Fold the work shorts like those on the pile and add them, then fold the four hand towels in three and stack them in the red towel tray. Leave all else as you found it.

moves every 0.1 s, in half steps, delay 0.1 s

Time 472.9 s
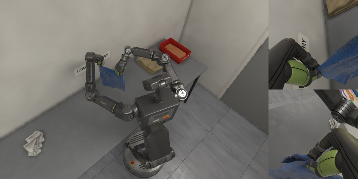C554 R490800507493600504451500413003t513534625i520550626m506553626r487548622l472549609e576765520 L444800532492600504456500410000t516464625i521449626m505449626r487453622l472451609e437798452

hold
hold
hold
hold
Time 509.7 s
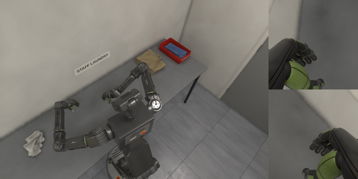C554 R458858478500600500419500559044t515517624i521576625m504576625r487577622l472579609e535773502 L392857455500600500455500411044t515483624i521424625m504424625r487423622l473422609e390825363

B499513502
B499520504
B498527505
B497533506
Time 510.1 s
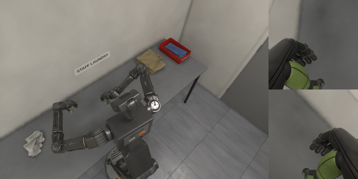C554 R453858474500600500419500558044t515517624i521576625m504576625r487577622l472579609e530773499 L387856451499600500456499410044t515483624i521424625m504424625r487423622l473422609e387825359

B497538507
B497542508
B496546508
B495551509
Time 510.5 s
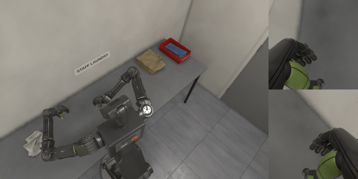C554 R435858460500600500417500556044t515517624i521576625m504576625r487577622l472579609e510773486 L369857435499600500458500409044t515483624i521424625m504424625r487423622l473422609e371825343

B495554510
B495557511
B495559511
B495560511
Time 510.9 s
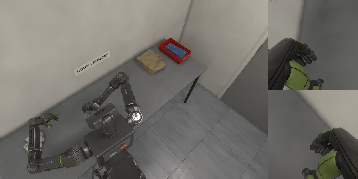C554 R413858441500600500416500554044t515517624i521576625m504576625r487577622l472579609e488773470 L348857414499600500461500408044t515483624i521424625m504424625r487423622l473422609e353825322

B495560511
B495561511
B495561511
B495558511
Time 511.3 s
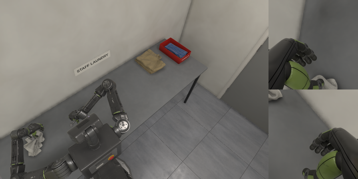C554 R393858424500600500414500551044t515517624i521576625m504576625r487577622l472579609e470773457 L329857395500600500464500407044t515483624i521424625m504424625r487423622l473422609e339825306

B495557511
B495555510
B496552509
B496547509
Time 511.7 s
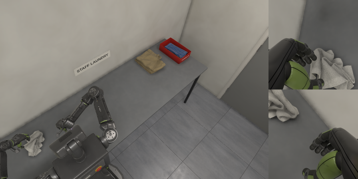C554 R370858402500600500412500548044t515517624i521576625m504576625r487577622l472579609e443773436 L307857371500600500467500406044t515483624i521424625m504424625r487423622l473422609e318825280

B496543508
B497538507
B498533506
B498527505
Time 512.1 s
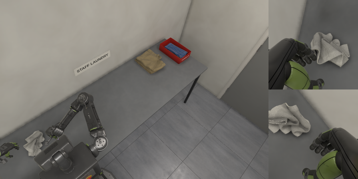C554 R356858389500600500411500546044t515517624i521576625m504576625r487577622l472579609e429773424 L294857356500600500469500405044t515483624i521424625m504424625r487423622l473422609e307825265

B498521504
B499514503
B499508502
hold
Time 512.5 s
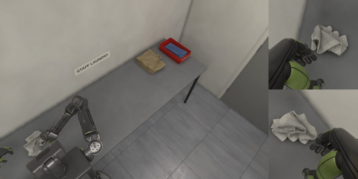C554 R351858383500600500411500545044t515517624i521576625m504576625r487577622l472579609e423773419 L289857350500600500470500405044t515483624i521424625m504424625r487423622l473422609e303825259

hold
hold
hold
hold
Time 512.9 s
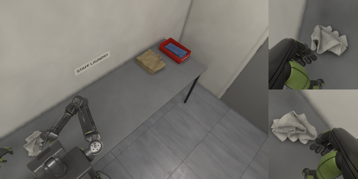C554 R351858383500600500411500545044t515517624i521576625m504576625r487577622l472579609e423773419 L290857350499600500470500405044t515483624i521424625m504424625r487423622l473422609e303825259

hold
hold
hold
hold
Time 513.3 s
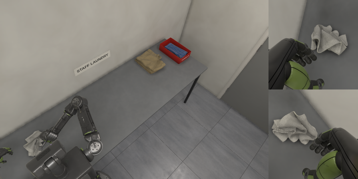C554 R351858383500600500411500545044t515517624i521576625m504576625r487577622l472579609e423773419 L289857350500600500470500405044t515483624i521424625m504424625r487423622l473422609e303825259

R504498500t500501500i500499500m500499500r500499500l500499500 L506498503500496500500t500494500i500505500m500505500r500505500l500504500
R504498500500502500500 L506498503500492500500
R506498501500504500500 L508498503500490500500m500505500r500505500l500504500
R506498501 L508498505500488500500t500496500m500501500r500503500l500503500
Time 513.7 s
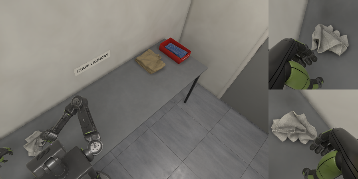C554 R351858383500600500412500547042t515518624i521575625m504576625r487576622l472578609e423773419 L290857350500600500475500403034t515477625i521429625m504429625r487428622l473426609e303826258

R506498503500502500500 L508498505500486500500t501489498i500505499m500503499
R508498503500504500500 L511498507500486500500t500497499i500501500m500501500
R508498503500506500500 L511500507500484500500t500502500
R508498503500506500500 L513502509500480500500
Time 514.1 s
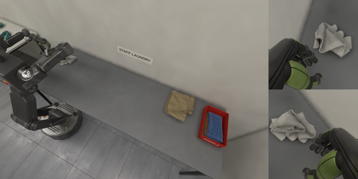C557 R316764505500600500514500599042t515518624i521575625m504576625r487576622l472578609e375679451 L265763550500600500403500477027t515473624i521431625m504430625r487430622l473427609e181732505

R508500493500506500500 L513502491501476498500
R508500493502506501500 L516502490501476498500
R509500491502506501500 L519504489500474500500
R509498491500506500500 L520506488500470500500
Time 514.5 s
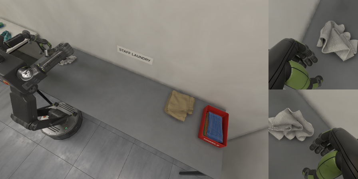C557 R318764504500600500519500598042t515518624i521575625m504576625r487576622l472578609e376680451 L268764548500600500409500459031t515476624i521430625m504430625r487430622l473427609e182734504

R511498492500508500500 L522508487500468500500
R509500491500510500500 L523510485500466500500
R510500489500510500500 L526512484500466500500
R512500490500510500500 L526512484500464500500
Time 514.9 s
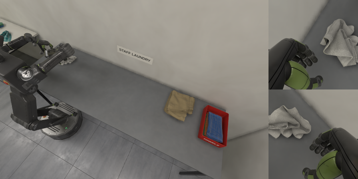C557 R320764502500600500525500597042t515518624i521575625m504576625r487576622l472578609e377680450 L273767546500600500422500438031t515476624i521430625m504430625r487430622l473427609e185738504

R512500490500512500500 L529514483503464499500
R512500490500512500500 L532518480503464499500
R511502492500512500500 L535520480501464498500
R511502492500514500500 L535522480501466498500
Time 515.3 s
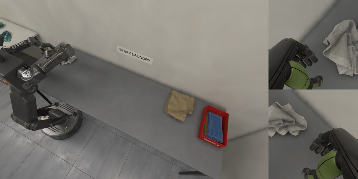C557 R323765501500600500534500594042t515518624i521575625m504576625r487576622l472578609e377681450 L280771542501600501442501419031t515476624i521430625m504430625r487430622l473427609e194745503

R509502491500512500500e496498503 L531524482503468499500
R509500491500510500500 L526526484503470499500
R509500491500510500500 L521528486503472499500
R507502490500510500500 L514528489503474499500
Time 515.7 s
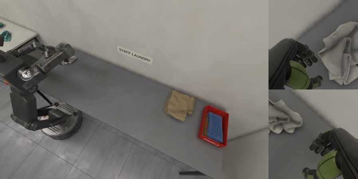C557 R324765499500600500541500591042t515518624i521575625m504576625r487576622l472578609e377681450 L285776539501600503460503408031t515476624i521430625m504430625r487430622l473427609e201750502

R506502492500510500500 L508526493500478500500
R505500494500508500500 L502526496500480500500
R505500494500508500500 L501528498503484499500
R504500493500508500500 L501528498503488499500
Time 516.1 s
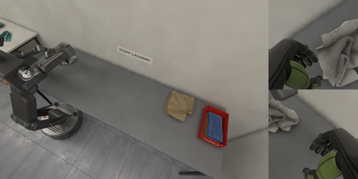C557 R326766498499600500547500588042t515518624i521575625m504576625r487576622l472578609e377682450 L287783539501600503476504403031t515476624i521430625m504430625r487430622l473427609e207755499

R503500495500508500500 L499526497502490501500
R503498495501506498500 L499524497502492501500
R503498495500506500500 L501524498501492498500
R502500496500506500500 L501520498501494498500e502502496
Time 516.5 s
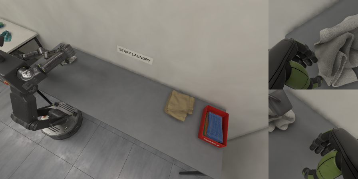C557 R327766497500600500553500585042t515518624i521575625m504576625r487576622l472578609e377682451 L287789539501600505484505401031t515476624i521430625m504430625r487430622l473427609e208758496

L499512497
L498502499502498501500
hold
L501496498500500500500
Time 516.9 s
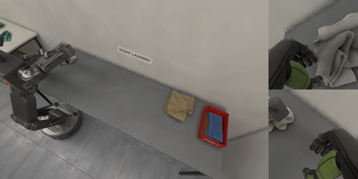C557 R327766497500600500554500584042t515518624i521575625m504576625r487576622l472578609e377682451 L287791539501600506485506401031t515476624i521430625m504430625r487430622l473427609e208758496

hold
L498498499
L491504500
L486510502
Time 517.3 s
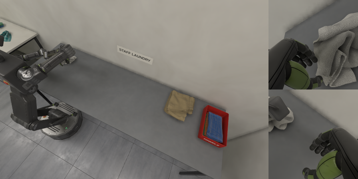C557 R327766497500600500554500584042t515518624i521575625m504576625r487576622l472578609e377682451 L286792539501600505485505401031t515476624i521430625m504430625r487430622l473427609e207758496

L487520503
L490528502
L498528499
L503522499
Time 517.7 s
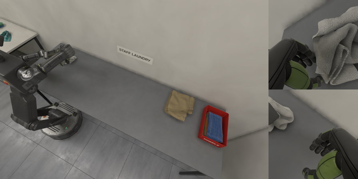C557 R327766497500600500554500584042t515518624i521575625m504576625r487576622l472578609e377682451 L284797539501600505485505401031t515476624i521430625m504430625r487430622l473427609e206759494

L503510499
L501502498
hold
hold
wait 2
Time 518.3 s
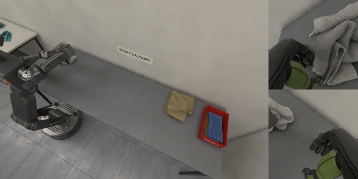C557 R327766497500600500554500584042t515518624i521575625m504576625r487576622l472578609e377682451 L284799539501600505485505401031t515476624i521430625m504430625r487430622l473427609e206760493

hold
L498498499
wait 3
L500498500
L500500500
L501502498
L501504498
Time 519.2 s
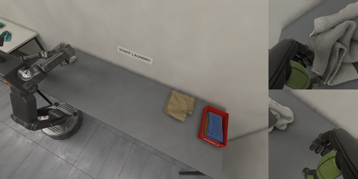C557 R327766497500600500554500584042t515518624i521575625m504576625r487576622l472578609e377682451 L284800540501600505485505401031t515476624i521430625m504430625r487430622l473427609e206760493

L499504497
L499504497
L499504497
L501504498
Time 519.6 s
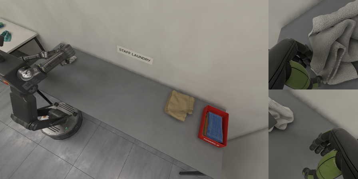C557 R327766497500600500554500584042t515518624i521575625m504576625r487576622l472578609e377682451 L284801540501600505485505401031t515476624i521430625m504430625r487430622l473427609e206760493

hold
hold
R501498498 L498502499498500499500t500496500i500504500m500505500r500506500l500504500
hold
Lt500496500i500504500m500505500r500506500l500505500
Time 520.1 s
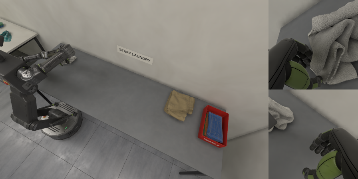C557 R327766497500600500554500584042t515518624i521575625m504576625r487576622l472578609e377682451 L285801540501600505485505401028t515475624i521432625m504432625r487433622l473429609e206760493

R499498497 L499502497499500502500t500496500i500504500m500505500r500506500l500505500
Lt500496500i500504500m500505500r500506500l500505500
Lt500496500i500505500m500506500r500506500l500506500
L498504499t500496500i500505500m500506500r500506500l500506500
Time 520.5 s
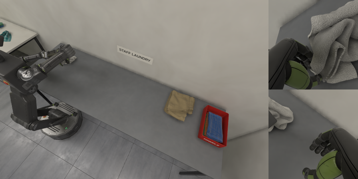C557 R327766497500600500554500584042t515518624i521575625m504576625r487576622l472578609e377682451 L285801540501600504485504401020t515472624i521436625m504437626r487439622l472435609e206760493

Lt500496500i500505500m500506500r500506500l500506500
Lt500495500i500505500m500506500r500506500l500506500
Lt500494500i500506500m500507499r500506500l500506500
Lt500498500i500506500m500507499r500506500l500506500
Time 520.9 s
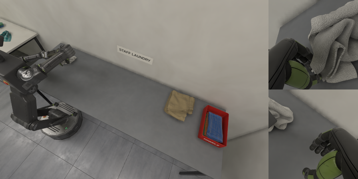C557 R327766497500600500554500584042t515518624i521575625m504576625r487576622l472578609e377682451 L285801540501600504485504401012t515470625i521441626m504444627r487447622l472443610e206760493

L498504499i500507499m500508498r500505499l500506500
Li500508499m500508499l501505500
L499504497i500508499
Li500508498m501503498
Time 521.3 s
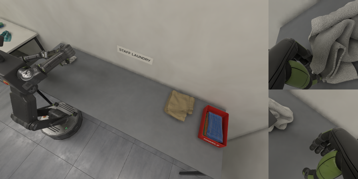C557 R327766497500600500554500584042t515518624i521575625m504576625r487576622l472578609e377682451 L285801540501600504485504401009t515471625i521445626m503448627r487453621l472449610e206760493

Lt501487497m501505497
Lt503474492i498511495m501509496
Lt505463486i498515493m501511495
L497502496t506462484i498517492m501512495
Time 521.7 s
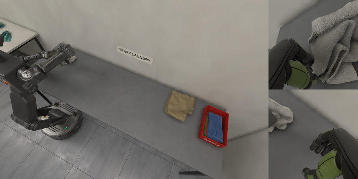C557 R327766497500600500554500584042t515518624i521575625m504576625r487576622l472578609e377682451 L285801540501600504485504401003t513469625i521451625m503451626r487453621l473451610e206760493

Lm502511494
Lt506462483i500517492
hold
hold
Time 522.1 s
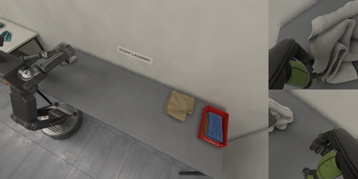C557 R327766497500600500554500584042t515518624i521575625m504576625r487576622l472578609e377682451 L284801540501600504485504401002t514468625i521451625m504451627r487453621l473451610e206760493

hold
R498498499500492500500 L501498498
R498498499500486500500 L499494497
R500498500500484500500 L499492497
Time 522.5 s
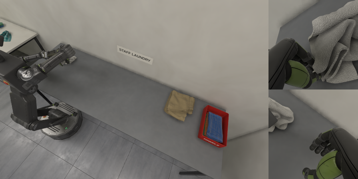C557 R327766497500600500551500586042t515518624i521575625m504576625r487576622l472578609e378682450 L284801540500600504485504401002t514467625i522451625m503451627r487453621l473451610e206760493

R498498499500482500500 L498488499i497519491
R498498499500482500500 L498486499
R499498502500480500500e508492488 L499486497
R497498501500478500500 L499486497t505462483
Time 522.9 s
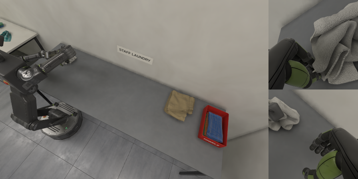C557 R326766498500600500539500592042t515518624i521575625m504576625r487576622l472578609e379681447 L284799540500600504485504401001t514467625i522451625m503451627r487453621l473451610e206759494

R496496503500478500500 L498484499
R496498503500476500500 L498482499
R496498503502474501500 L498482499
R495498502502472501500e510492485 L498482499
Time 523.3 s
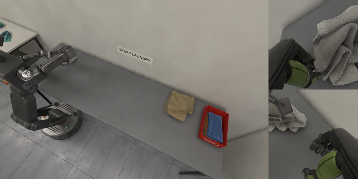C557 R326766499500600499521501598042t515518624i521575625m504576625r487576622l472578609e382681445 L284796540500600504485504401001t514467625i522450625m503451627r487453621l473451610e206759494

R494498504500470500500 L497480496500502500500
R493498505501468498500 L495478497500506500500
R493498505500468500500 L494476499498510499500
R492500507500466500500 L492476498497512501500
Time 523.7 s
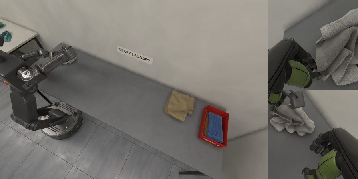C557 R324766500500600500498500600042t515518624i521575625m504576625r487576622l472578609e383679442 L283792540501600504482504402001t514467625i522450625m503451627r487453621l473451610e204757496

R491502509502466501500 L490474497499512502500
R489502508502464501500e504508496 L487472498497514501500
R489502508500464500500e506512496 L485472499497514501500
R488504510500462500500e501508503 L482472500497514501500
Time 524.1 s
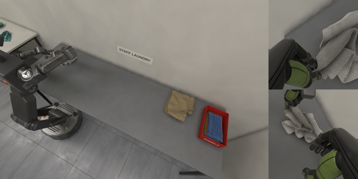C557 R323767502500600500475500597042t515518624i521575625m504576625r487576622l472578609e383679441 L281787540500600502474502403001t515467625i522450625m503451627r487453621l473451610e201755497

R486504511500462500500e493500510 L482474500498514499500
R486506511500464500500e488494514 L485476499498514499500
R487506509500464500500e481488520 L486476497497514501500
R488504510500464500500e481486520 L485476499499514502500
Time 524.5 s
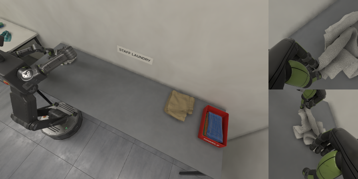C557 R320769505500600499446501584042t515518624i521575625m504576625r487576622l472578609e381678444 L277781540500600500463500407001t515467625i522450625m503451627r487453621l473451610e195750499

R490502511502466501500e484498519 L487478500500514500500
R490502511502468501500e500524509 L487478498500516500500
R491504509503470499500 L487480498500514500500
R492504507500470500500 L489482499500512500500
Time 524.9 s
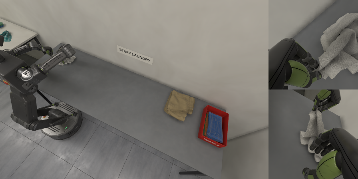C557 R317770508500600500427500568042t515518624i521575625m504576625r487576622l472578609e380682446 L274777540500600500452500412001t515467625i522450625m503451626r487453621l473451610e190746500

R493502505500472500500 L489484499500512500500
R493502505502474501500 L490486497500512500500
R493502505502476501500 L488486496500510500500
R493504505500478500500 L489486499500510500500
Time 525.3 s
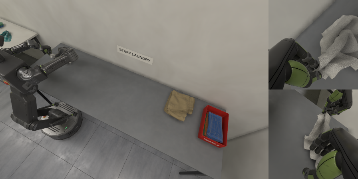C557 R316771510500600500415500552042t515518624i521575625m504576625r487576622l472578609e382693447 L272774540500600500445500416001t515467625i522450625m503451626r487453621l473451610e186743500

R493504505500480500500 L491488500500510500500
R495502506500482500500 L492490498500508500500
R495502506500482500500 L492490498500508500500
R496502504501482498500e488512514 L492490498500508500500
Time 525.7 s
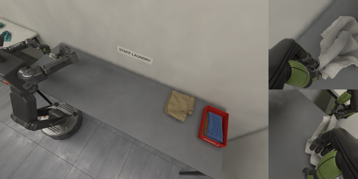C557 R314772511500600499408500540042t515518624i521575625m504576625r487576622l472578609e381697449 L270772541500600500440500420001t515467625i522450625m503451626r487453621l473451610e184741500

R496502503500484500500 L492490498500506500500
R497500501 L496494498500504500500
R498498499502498501500
L502496496
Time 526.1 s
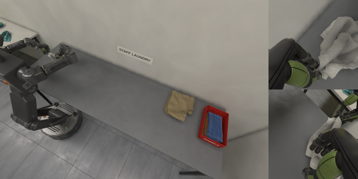C557 R313773513500600499405500530042t515518624i521575625m504576625r487576622l472578609e379700451 L269771541500600500436500423001t516467625i522450625m503451626r487453621l473451610e182739500

R502498496
hold
hold
hold
R491502504500498500500t500503500i500499500m500499500r500496500l500496500
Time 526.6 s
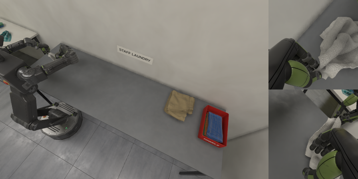C557 R313773513500600500405500530042t515518624i521575625m504576625r487576622l472578609e379700451 L269770541500600500436500423001t516467625i522450625m503451626r487453621l473451610e182739500

R481506511501496498500t501513498i500494499m500496499
R472512520503494499500t500505500i500498500m500498500
R464518527503492499500t501515497i500492499m500495499
R456526534504490500500t500501500i500500501m500499500
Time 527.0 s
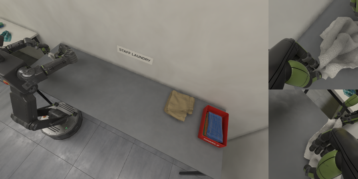C557 R309775516500600501404500527031t516526624i521572625m504573625r487572622l472574609e374703456 L269770541500600500436500423001t516467625i522450625m503451626r487453621l473451610e182739500

R452536538505490498500t499495501e443532543
R453544539505490498500t499491502e436536542
R457548537504492500500e438544534
R470548528504494500500
